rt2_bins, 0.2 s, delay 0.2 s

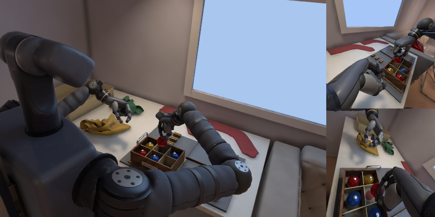R 540 -1 904, -12 7 -99, 51 86 0, 1, tips 18 35 106, 18 57 108, 7 43 67, -10 41 60, -21 40 54. L 506 201 929, -36 -65 -67, -88 48 1, 13, tips 15 -33 124, 24 -61 125, 7 -61 125, -10 -40 66, -21 -39 60. Base. Camera -157 -460 1522, 73 49 -49, 58 -81 6

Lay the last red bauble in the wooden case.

0 128 128 110 128 128 128 254 128 128 128 128 128 128 128 128 128 128 128 128 128 128 128 128 128 128 128 128 128 220 128 128 128 128 128 128 128 128 128 128 128 128 128 128 128 128 128 128
